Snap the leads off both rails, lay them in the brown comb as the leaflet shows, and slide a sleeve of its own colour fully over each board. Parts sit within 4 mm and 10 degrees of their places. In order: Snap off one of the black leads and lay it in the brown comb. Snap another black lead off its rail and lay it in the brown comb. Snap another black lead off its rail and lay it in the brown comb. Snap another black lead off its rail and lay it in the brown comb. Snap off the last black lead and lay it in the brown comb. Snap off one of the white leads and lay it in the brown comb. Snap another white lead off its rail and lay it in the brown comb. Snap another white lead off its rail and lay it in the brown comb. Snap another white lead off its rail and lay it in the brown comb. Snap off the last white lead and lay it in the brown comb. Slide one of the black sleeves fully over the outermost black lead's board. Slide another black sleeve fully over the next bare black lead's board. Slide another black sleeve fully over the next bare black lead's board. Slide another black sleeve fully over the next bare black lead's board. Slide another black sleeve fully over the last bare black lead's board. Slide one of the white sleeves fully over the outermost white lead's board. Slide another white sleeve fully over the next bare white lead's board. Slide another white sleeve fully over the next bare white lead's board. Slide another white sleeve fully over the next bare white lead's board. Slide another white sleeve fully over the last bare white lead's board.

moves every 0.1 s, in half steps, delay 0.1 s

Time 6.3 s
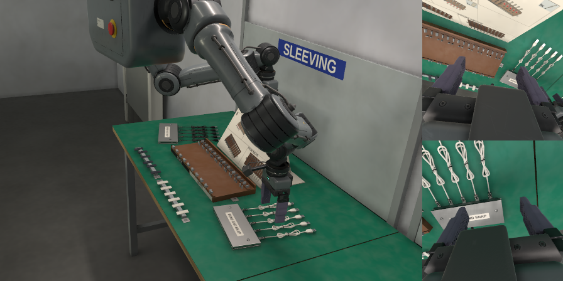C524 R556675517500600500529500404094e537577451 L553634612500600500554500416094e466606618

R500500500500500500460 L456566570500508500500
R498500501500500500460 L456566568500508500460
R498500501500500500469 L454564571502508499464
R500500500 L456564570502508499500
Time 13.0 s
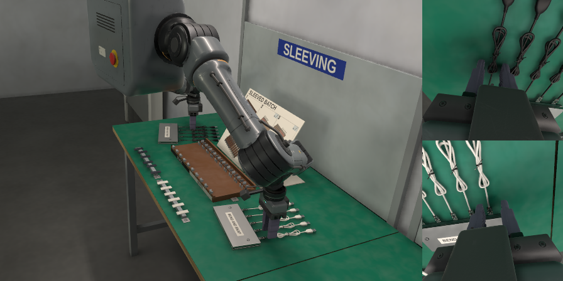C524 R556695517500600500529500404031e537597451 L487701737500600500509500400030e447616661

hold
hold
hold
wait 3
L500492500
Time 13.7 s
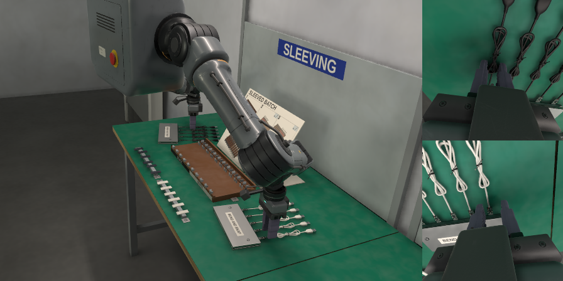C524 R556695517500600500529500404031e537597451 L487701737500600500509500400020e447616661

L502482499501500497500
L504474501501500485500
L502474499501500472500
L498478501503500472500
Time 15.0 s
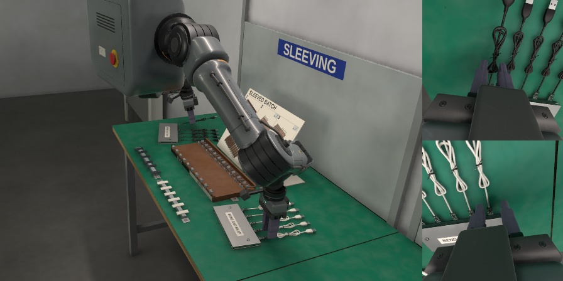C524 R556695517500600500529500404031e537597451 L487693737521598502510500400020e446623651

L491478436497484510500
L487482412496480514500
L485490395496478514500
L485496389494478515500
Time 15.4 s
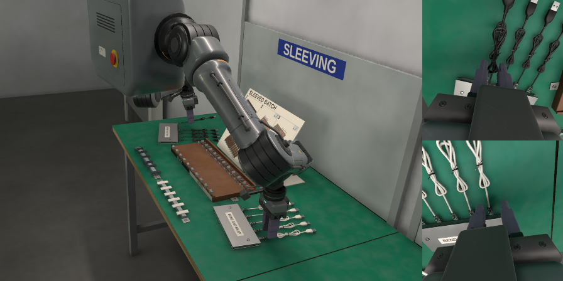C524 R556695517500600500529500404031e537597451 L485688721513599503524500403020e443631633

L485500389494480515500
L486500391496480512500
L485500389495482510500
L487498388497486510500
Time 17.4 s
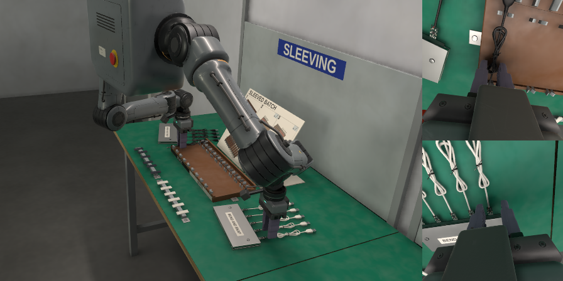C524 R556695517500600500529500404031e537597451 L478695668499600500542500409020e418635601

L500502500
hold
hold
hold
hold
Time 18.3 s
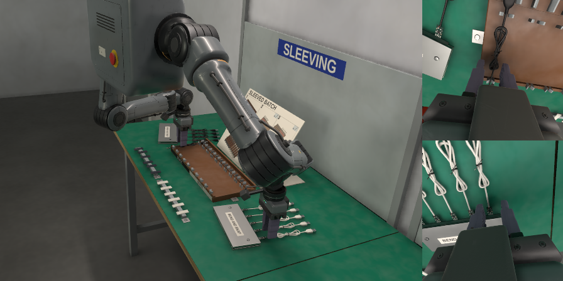C524 R556695517500600500529500404031e537597451 L478691671499600500541500409030e421636602

L508490592500516500500
L508498599500516500500
L507500599500518500500
L507500599500518500500
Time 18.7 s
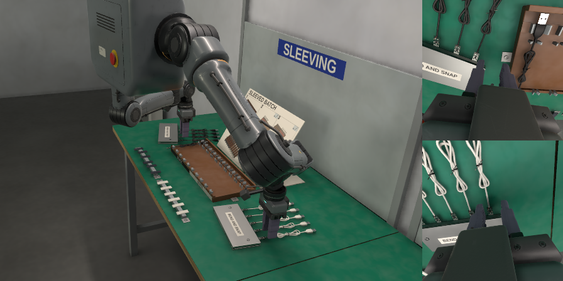C524 R556695517500600500529500404031e537597451 L480690693500600500528500404030e432636617

L509500600502516499500
L509500600502516499500
L507500599500516500500
L507500593500516500500
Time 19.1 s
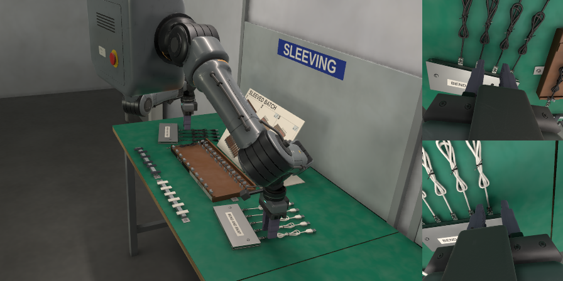C524 R556695517500600500529500404031e537597451 L481690715500600499516499401030e439631637

L505500570502512499500
L503500546502508499500
L502502518
hold
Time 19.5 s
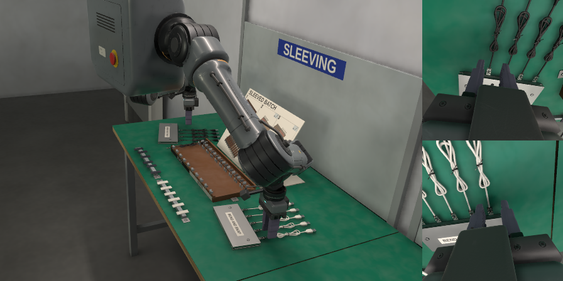C524 R556695517500600500529500404031e537597451 L482690726500600500509500400030e442627647

L500500500
hold
L500500500
L508508499
L517520500
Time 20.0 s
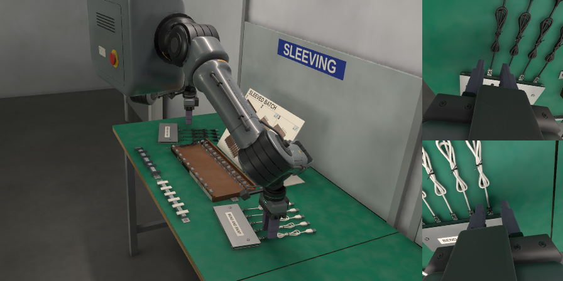C524 R556695517500600500529500404031e537597451 L482690727500600500509500400030e442626647

L524534502
L527544504
L517540500
L504526501
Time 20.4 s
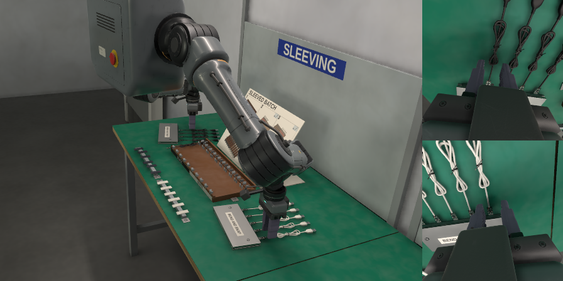C524 R557695517500600500529500404031e537597451 L487698727500600500509500400030e444624651

L500514500
hold
hold
L499500498500500500470
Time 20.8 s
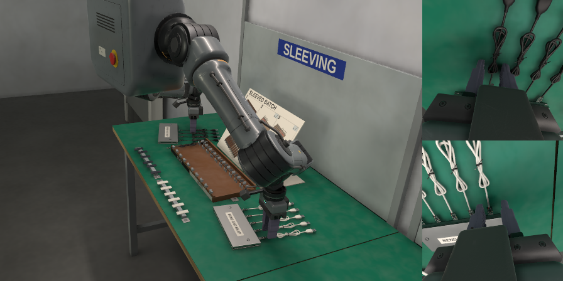C524 R556695517500600500529500404031e537597451 L488701727500600500509500400030e444624652

hold
hold
hold
hold
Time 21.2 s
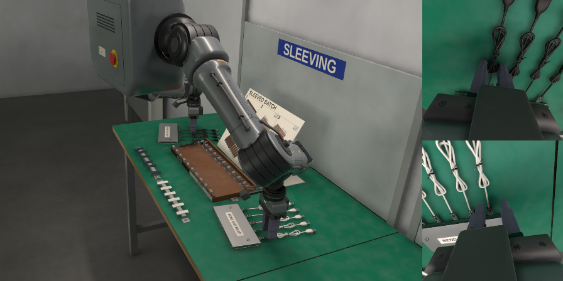C524 R556695517500600500529500404031e537597451 L488701727500600500509500400020e443624652

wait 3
L500490500
L503480501501500497500
L504474501501500485500
L502474499501500472500
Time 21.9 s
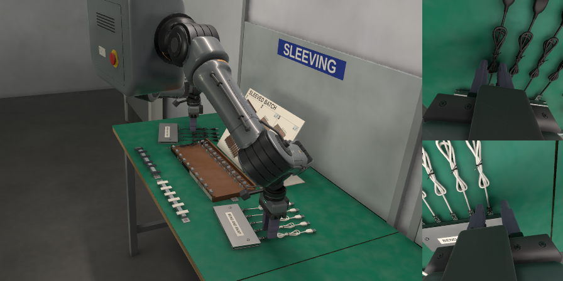C524 R557695517500600500529500404031e537597451 L488698727502600501509500400020e443625649

L497478499503500472500
L498484501502500476500
L501490502
L501496502
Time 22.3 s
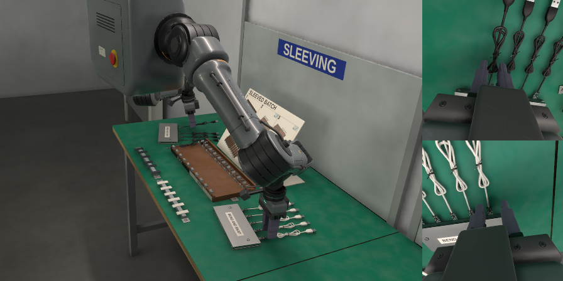C524 R556695517500600500529500404031e537597451 L488694727522598502509500400020e445628643

L500500500500500500500
hold
L499498498
L500490487499494503500
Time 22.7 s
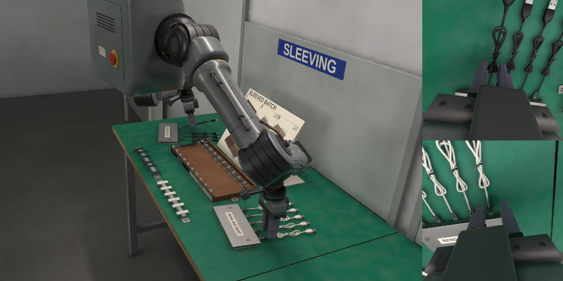C524 R556695517500600500529500404031e537597451 L488693727522598502509500400020e445628643

L497482472498490505500
L493478443497486510500
L492478420496482514500
L493486405496480514500
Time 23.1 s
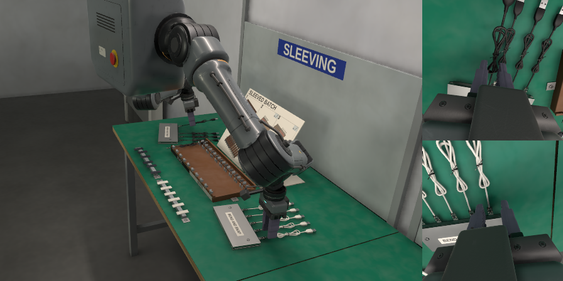C524 R556695517500600500529500404031e537597451 L487689718516599503518499402020e444632632

L491494400496480512500
L490500398496482512500
L490500398496482512500
L490500398496482512500
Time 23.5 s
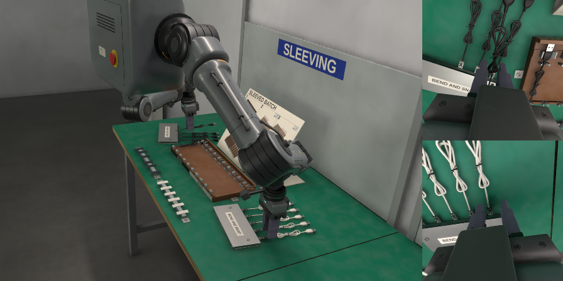C524 R556695517500600500529500404031e537597451 L485688695506600502533500406020e435636615

L491500400496482512500
L493500399
L493502401
L493506407
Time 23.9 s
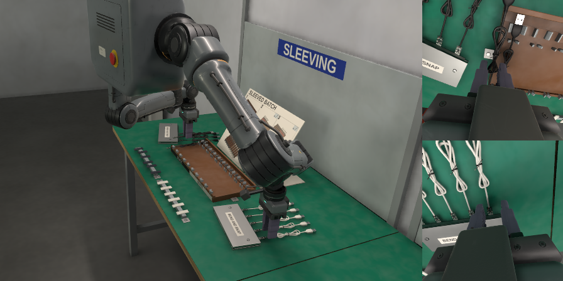C524 R557695517500600500529500404031e537597451 L483687673500600500542500409020e423636603

L494512422
L498524452
L499532479
L500530494500498500500
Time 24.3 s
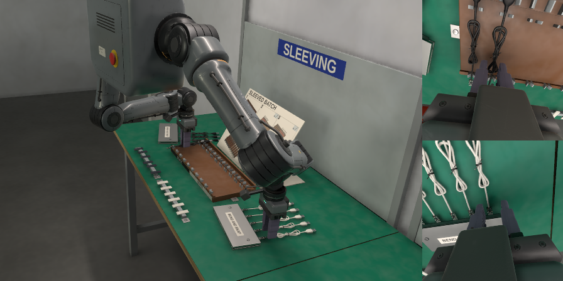C524 R556695517500600500529500404031e537597451 L482691658500600500542500409020e415634598

L500522500500498500510
L500512500
hold
hold
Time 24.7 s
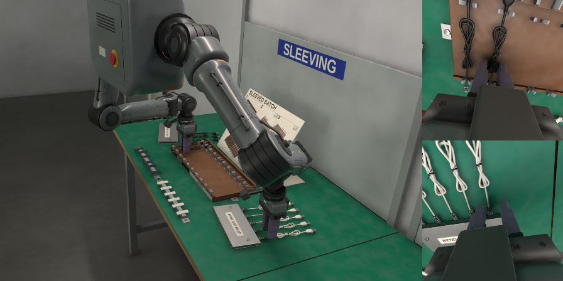C524 R556695517500600500529500404031e537597451 L483695658500600500543500410020e415634599

hold
hold
hold
hold
L501484502
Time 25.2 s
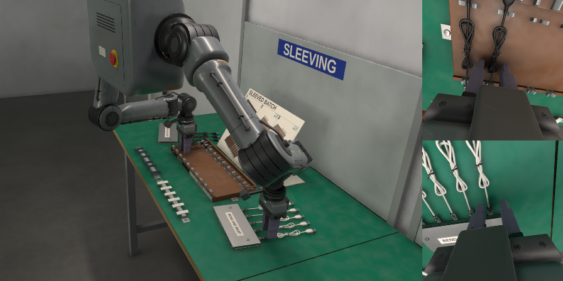C524 R556695517500600500529500404031e537597451 L483695658500600500543500410030e415634599

L501470508500502500500
L500472538500508500500
L501480571500512500500
L504490592500514500500
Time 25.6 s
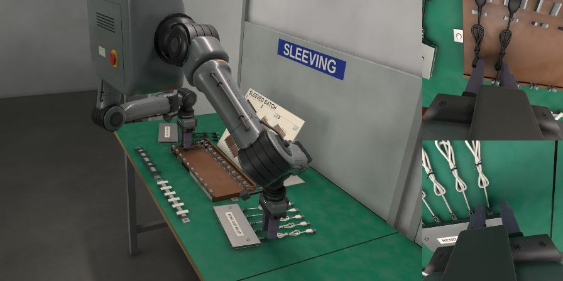C524 R556695517500600500529500404031e537597451 L482690666500600500538500407030e421635601

L502498599500516500500
L500500599500518500500
L501500601500518500500
L501500601502516499500
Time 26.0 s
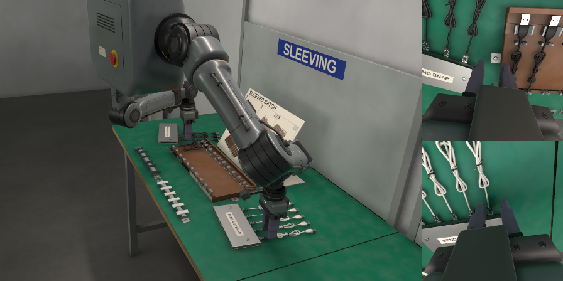C524 R556695517500600500529500404031e537597451 L483690688500600499525499403030e433636615

L501500601503516501500
L502500599501516502500
L503500594500516500500
L501500571502512499500
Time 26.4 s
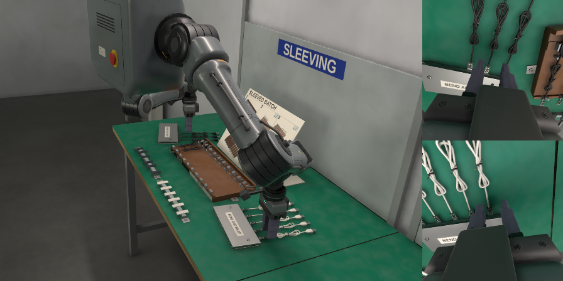C524 R557695517500600500529500404031e537597451 L483690711499600499513499401030e439632633

L500500542502508499500
L500502517
L499500504
hold
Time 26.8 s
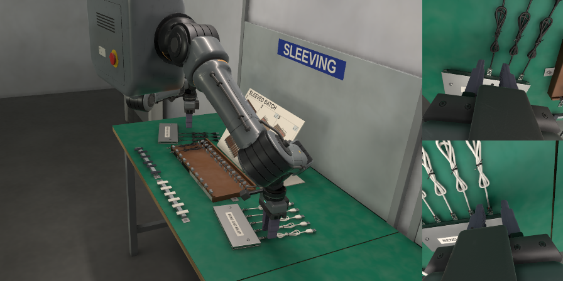C524 R556695517500600500529500404031e537597451 L483690716500600500509500400030e440630638

L500500500
L502502499
L509510501
L518520502
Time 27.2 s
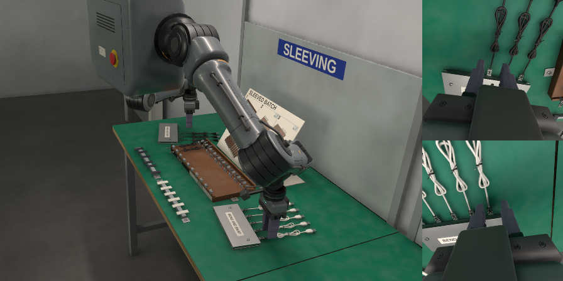C524 R556695517500600500529500404031e537597451 L484691716500600500509500400030e440630639

L524532502
L525542504
L515540501
L506528500
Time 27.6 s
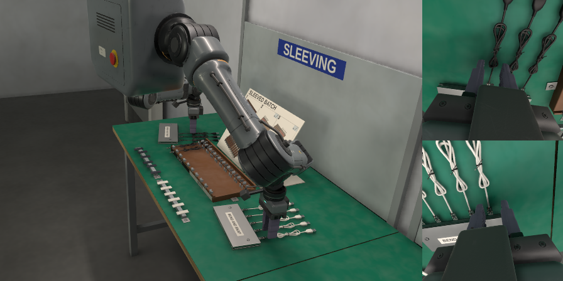C524 R557695517500600500529500404031e537597451 L489699717500600500509500400030e441629643

L500514500
L500504500
hold
L499500498500500500470
hold
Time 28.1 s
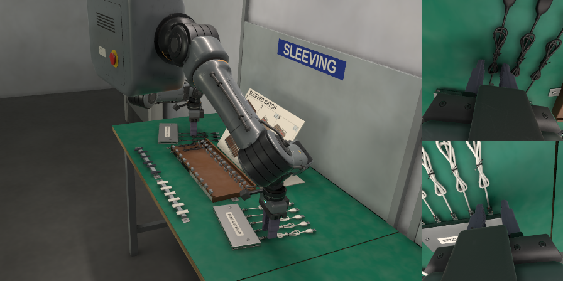C524 R556695517500600500529500404031e537597451 L489701717500600500509500400030e441628643

L500500500
hold
hold
hold
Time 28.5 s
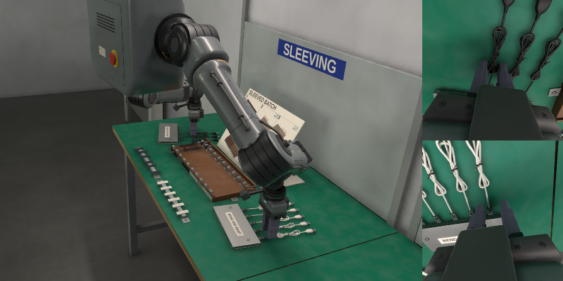C524 R557695517500600500529500404031e537597451 L489701717500600500509500400020e441628643

hold
hold
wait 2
L500490500
L502480499499500498500
